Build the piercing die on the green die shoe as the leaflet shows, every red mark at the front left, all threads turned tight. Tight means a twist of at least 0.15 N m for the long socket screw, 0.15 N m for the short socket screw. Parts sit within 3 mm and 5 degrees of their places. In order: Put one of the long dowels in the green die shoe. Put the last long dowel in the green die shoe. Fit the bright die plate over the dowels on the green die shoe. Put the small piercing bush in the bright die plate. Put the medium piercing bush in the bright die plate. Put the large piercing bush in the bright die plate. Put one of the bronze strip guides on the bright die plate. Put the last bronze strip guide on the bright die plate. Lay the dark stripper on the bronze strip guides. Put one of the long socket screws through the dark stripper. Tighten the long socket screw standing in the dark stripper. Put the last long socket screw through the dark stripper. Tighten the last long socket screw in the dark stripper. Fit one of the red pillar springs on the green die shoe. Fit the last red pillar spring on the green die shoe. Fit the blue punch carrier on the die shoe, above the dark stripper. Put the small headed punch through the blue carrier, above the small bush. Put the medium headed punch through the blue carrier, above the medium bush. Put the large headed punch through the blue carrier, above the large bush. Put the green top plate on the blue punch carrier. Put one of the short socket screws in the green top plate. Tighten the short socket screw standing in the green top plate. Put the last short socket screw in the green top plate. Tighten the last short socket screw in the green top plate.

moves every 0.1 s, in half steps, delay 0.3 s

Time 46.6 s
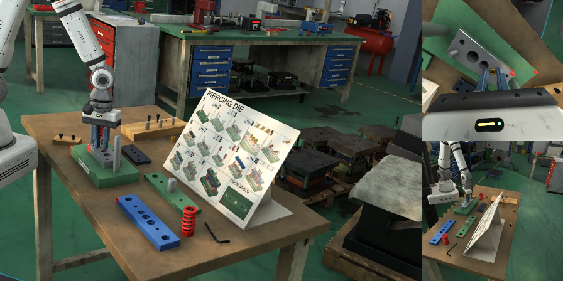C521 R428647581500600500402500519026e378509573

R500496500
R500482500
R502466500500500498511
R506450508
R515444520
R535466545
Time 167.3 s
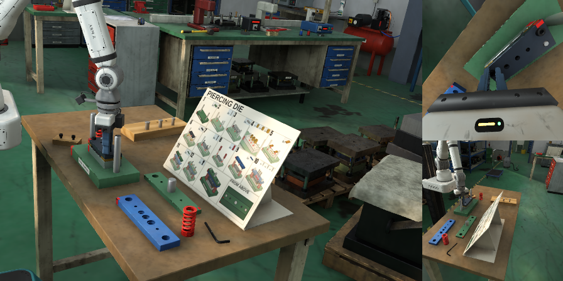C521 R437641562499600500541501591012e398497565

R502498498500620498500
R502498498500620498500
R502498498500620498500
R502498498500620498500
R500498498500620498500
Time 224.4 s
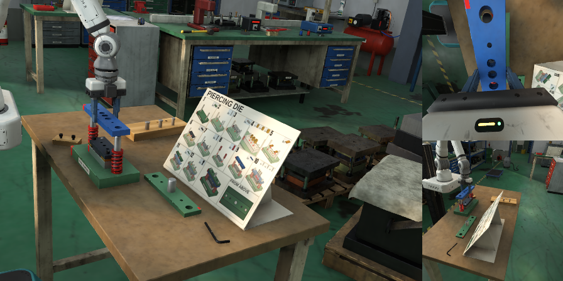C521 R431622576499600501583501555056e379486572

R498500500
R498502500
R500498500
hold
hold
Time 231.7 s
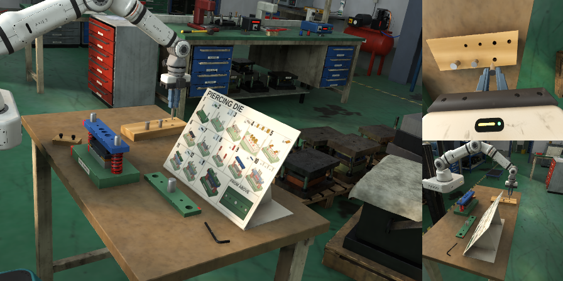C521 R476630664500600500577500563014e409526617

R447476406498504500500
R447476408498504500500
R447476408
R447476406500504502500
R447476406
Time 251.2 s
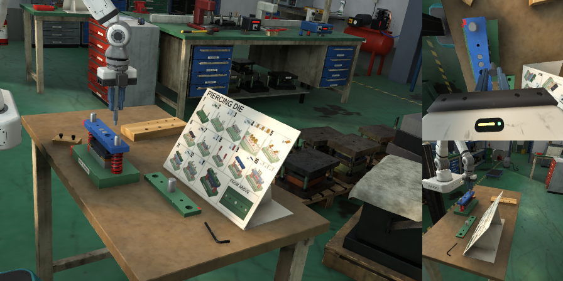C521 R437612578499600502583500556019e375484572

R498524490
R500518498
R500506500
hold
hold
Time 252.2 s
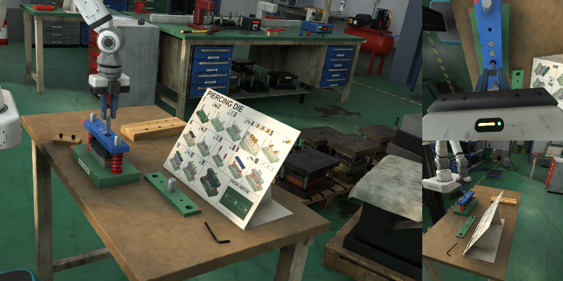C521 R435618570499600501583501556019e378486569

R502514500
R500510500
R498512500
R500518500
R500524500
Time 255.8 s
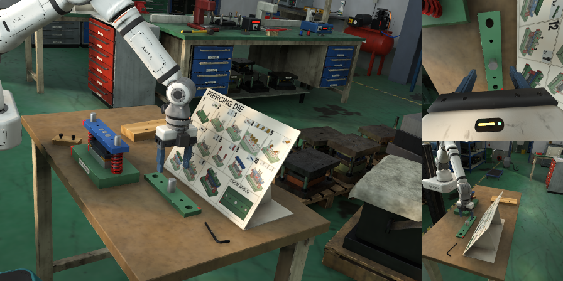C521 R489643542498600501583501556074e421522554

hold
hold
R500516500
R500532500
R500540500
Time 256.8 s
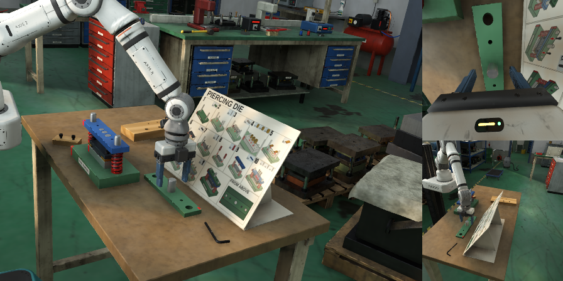C521 R488654542499600500583501556074e425528554

R500518500
hold
hold
R500498500500500500460
R500500500500500500460
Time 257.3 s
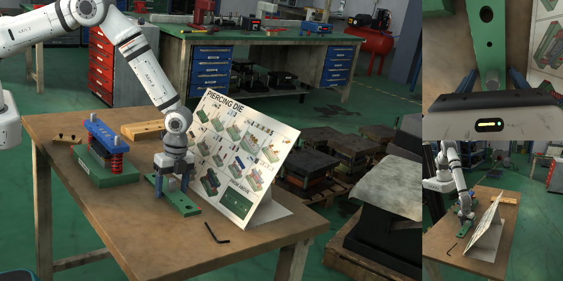C521 R488661543499600500583501556074e427533553

R500500500500500500460
R498500500500500500460
R500500500500500500460
R500500500500500500490
R500500500500500500490
R500500500500500500490
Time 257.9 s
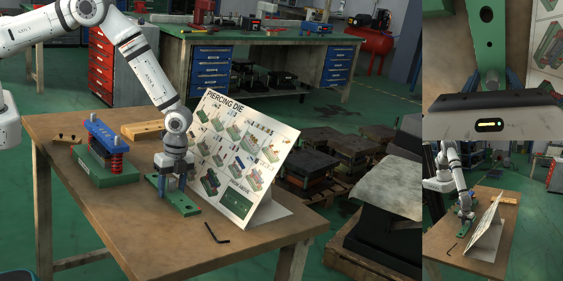C521 R488661543499600500583501556056e427533553

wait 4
R500482500
R500462500
R502432500
R500410500
R498386500
R496380500
R492384504500492498500
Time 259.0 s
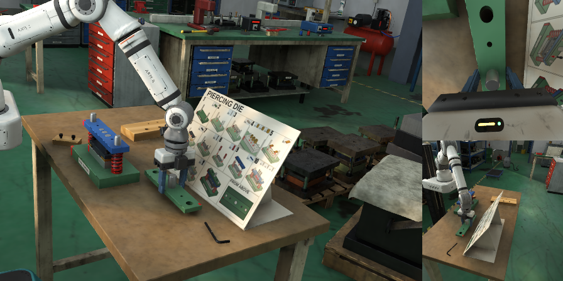C521 R489653543498600500583501556056e424526554

R482394509500478498500
R474410515500458500500
R465426521500440500500
R459446523500432500500
R457458523500430498500
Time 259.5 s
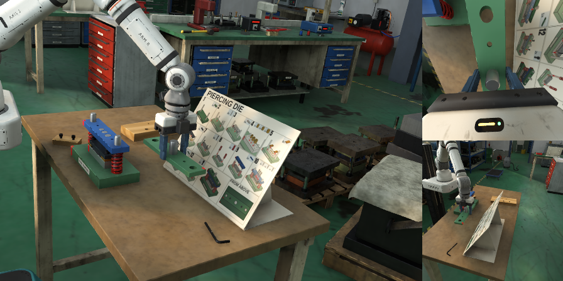C521 R486626544499600501576500565056e412510557

R455468525500432500500
R455474525500432500500
R457482525500432500500
R457486523500432500500
R457486523500432500500
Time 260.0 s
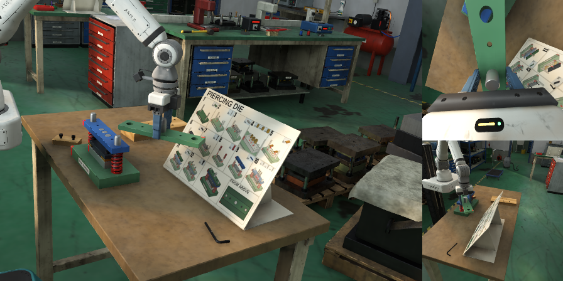C521 R475616550499600500520500598056e401500560

R459488523500432500500
R459488523500432500500
R459488521500432500500
R459488521500432502500
R459488523500432500500
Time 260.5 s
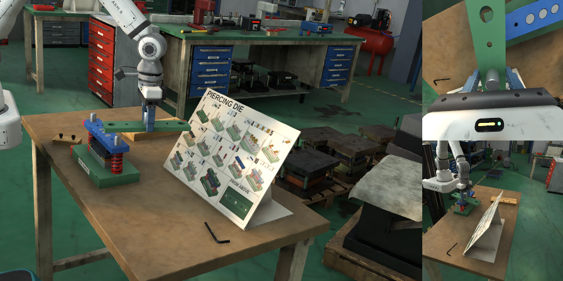C521 R464615557500600500455500589056e394494564

R459488523500432500500
R457488523498432500500
R455488523498432500500
R455488525500432500500
R453488527500432500500
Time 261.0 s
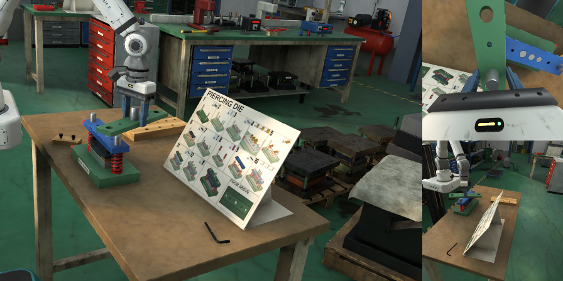C521 R453615564500600500407500537056e387490566

R451488527500432500500
R447488529500432500500
R445490530500436500500
R449500527500448500500
R457510523500462500500
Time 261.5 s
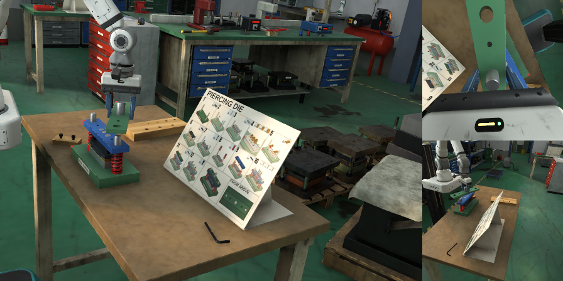C521 R442614570500600500403500478056e378486569

R476518513500482500500
R492518504
R500508500500500500500
hold
R498490500
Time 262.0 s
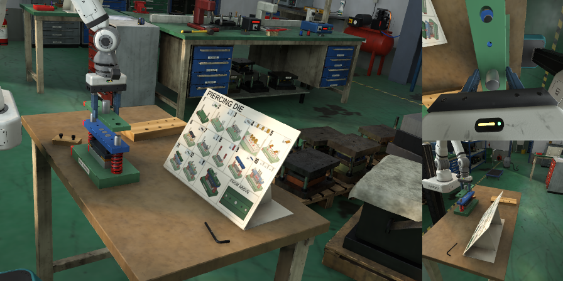C521 R431619576500600499417500444056e377485572

hold
hold
R498496500
R498500500500500498500
R498502500
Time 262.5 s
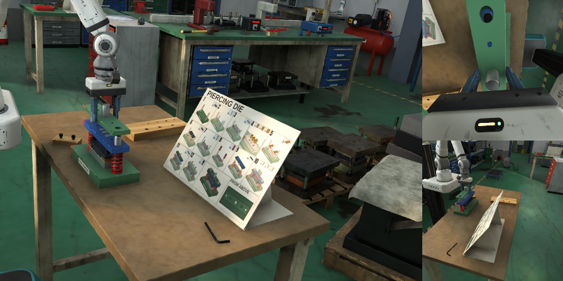C521 R432620576500600499417500444056e377485572

R498500500
R498500500
R498502500
R498508500
R500516500
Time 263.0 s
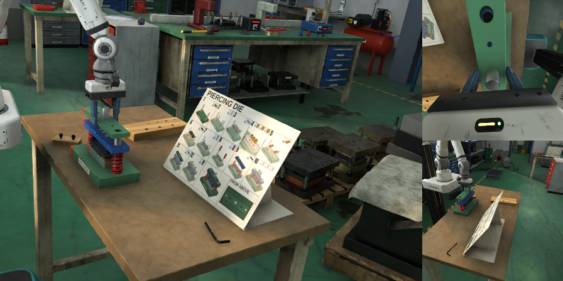C521 R432623576501600500417501444056e380486572

R500518500
R500514500
R500504500
hold
hold
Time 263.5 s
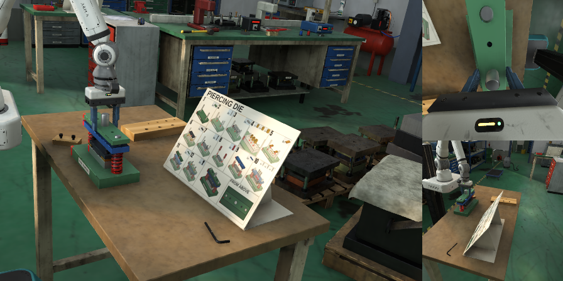C521 R431629576501600500417500444056e385489572

R500502500502500500511
R500498500
R500484500
R498466500
R496442500
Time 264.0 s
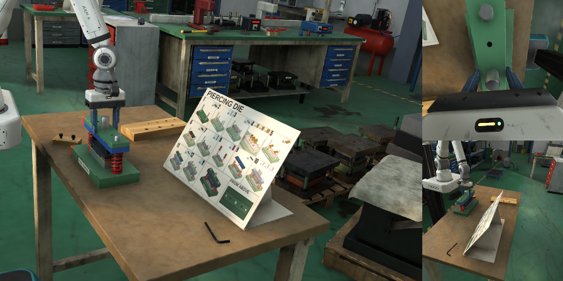C521 R432629576501600500417500444062e386489572

R496426500
R498422500
R500426500
R500442500
R500462500
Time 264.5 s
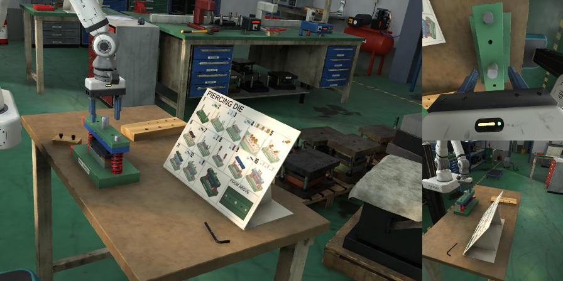C521 R431616576501600500417501444067e372483571

R500480500
hold
hold
hold
B497500500
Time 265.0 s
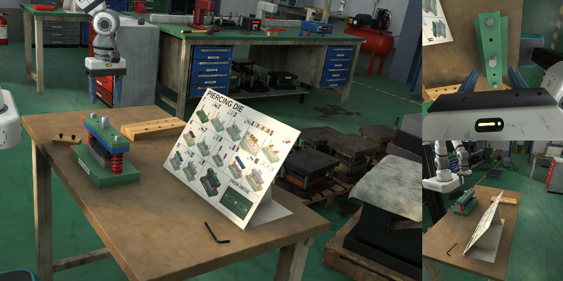C521 R431605576501600500417501444067e364481570

B490500500
B480500500
B469500500
B461500500
B455500500
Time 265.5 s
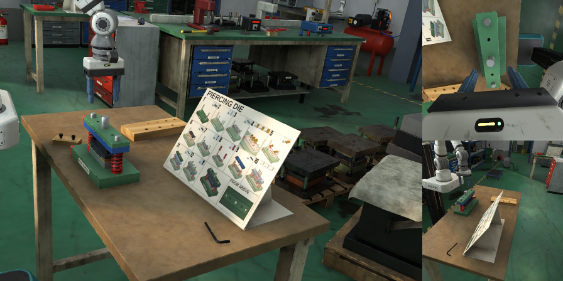C521 R428605574500600500417501444067e360481568

B451500500
B450500501
B452500501
R502500500 B457500501
B464500501
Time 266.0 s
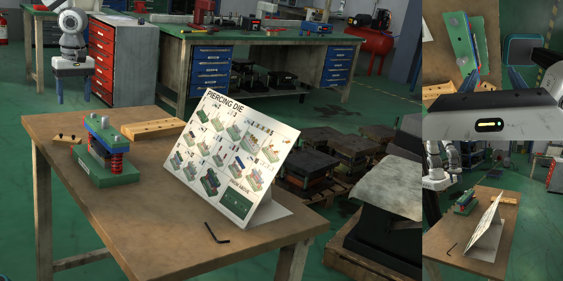C521 R403605561501600500417501444067e339481557

B473500501
B483500501
hold
hold
hold
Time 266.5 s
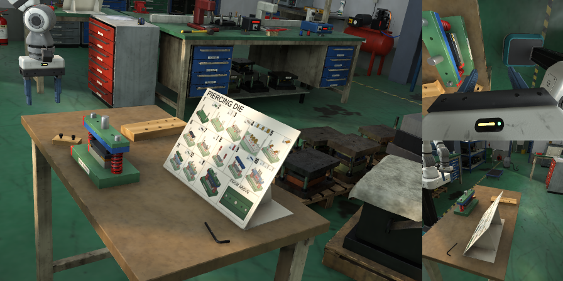C521 R391605554501600501417501444067e324481549

hold
R498484504500500500464 B500500500
R500474512
R497496534500498500500
R492528558500496500500
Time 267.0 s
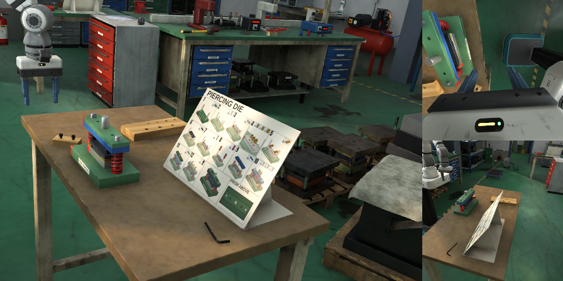C521 R391603555501600500417501444061e323481549

R494550576500496500500
R494558586500494500500
R491560590500494500500
R491560590502494500500
R491560590502492500500
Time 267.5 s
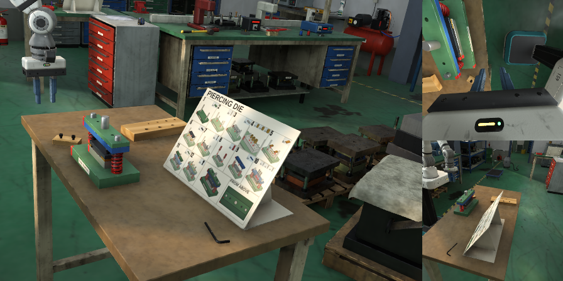C521 R389611570501600500419500441031e329483555

R492560588500492500500
R491562590500492500500
R491562590502492500500
R490560588502494500500
R492558584502494500500
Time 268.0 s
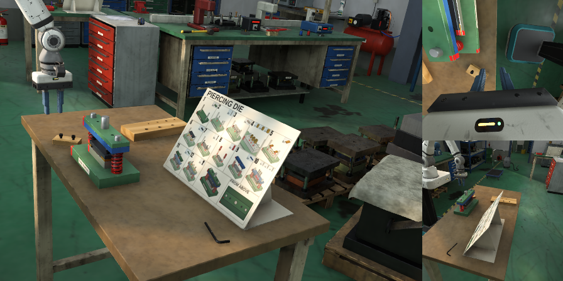C521 R387627594500600499423500436031e342491570

R494556570
R495554550
R497544526
R500534508500498500500
R502518502
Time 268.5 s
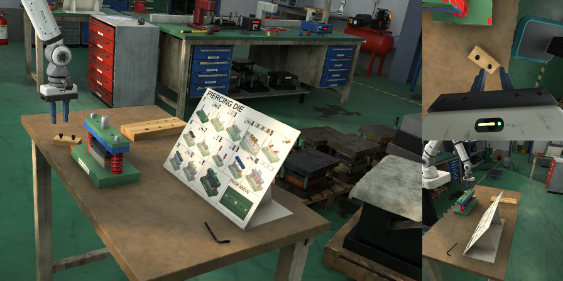C521 R385643614500600499426500433031e350502587

R500506500
hold
hold
R500512500
R502524500
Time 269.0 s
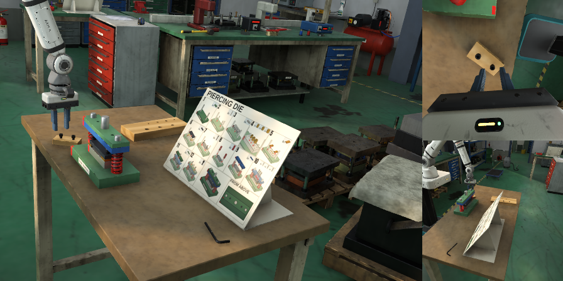C521 R385648615500600499426500432031e352505590

R502528500
R500524498
R500514498
R500504500
hold
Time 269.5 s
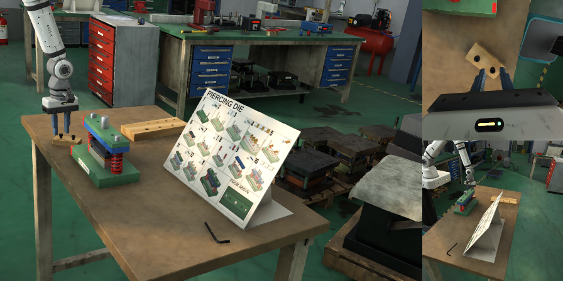C521 R385653615500600499426499432031e355509592

R500498500502502500469
R500500500
R500500500500500500500
hold
hold
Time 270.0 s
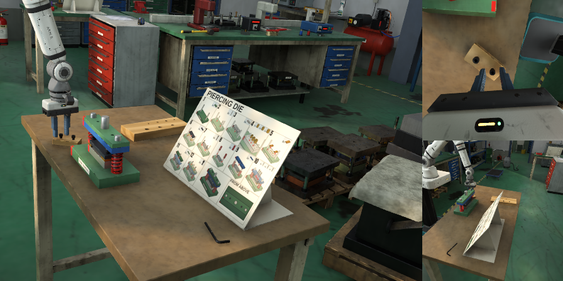C521 R385654615500600500426500433016e356509592

hold
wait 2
R500484500
R500464500
R498446498
R498434498
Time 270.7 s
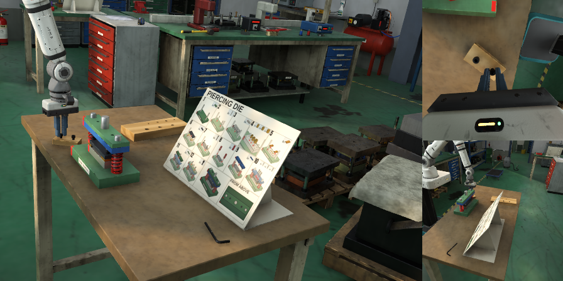C521 R385654615500600500426500433012e355509592

R502416496
R510404492
R527404481500496500500
R547414467500490500500
R567434452500486500500
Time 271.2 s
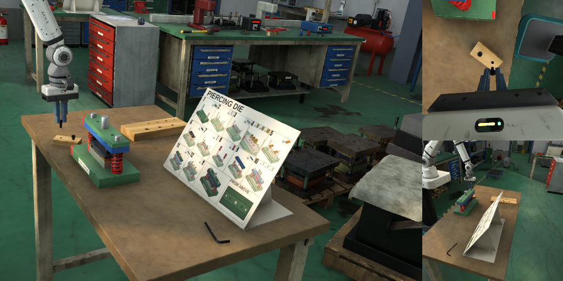C521 R385636615500600500426500433012e345497583

R580454444498484500500
R584466440498482500500
R586468438500482500500
R586468438500484500500
R582476442500486500500
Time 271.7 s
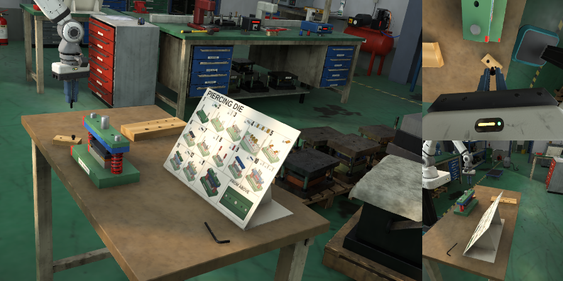C521 R401617603500600500434500425012e344492571

R565502456498490498500
R543530469498494498500
R520540485
R506534496
R500518500
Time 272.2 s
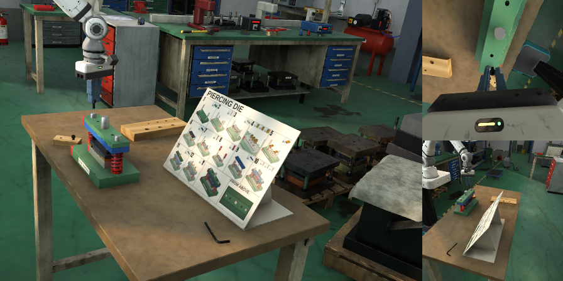C521 R422615588500600500444500417012e354497566

hold
hold
hold
R500506502
R502510502
R502512500
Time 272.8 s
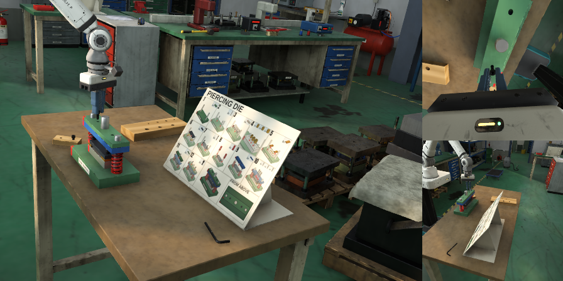C521 R423619588500600500445500417012e357499566

R500510500
R498512500
R500514500
R500518500
R500518500
